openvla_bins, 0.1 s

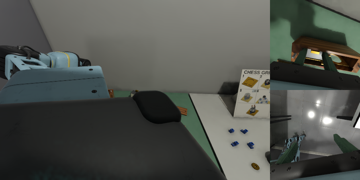R 458 440 -228, 0 77 64, 34 60 -72, 110. L -301 13 809, 0 76 65, 100 -3 3, 44. Base. Head 70 40. Camera 624, 0 -76 -64

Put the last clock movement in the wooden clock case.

128 128 128 128 128 128 255 130 122 124 128 128 128 103 128 128 128 128 128
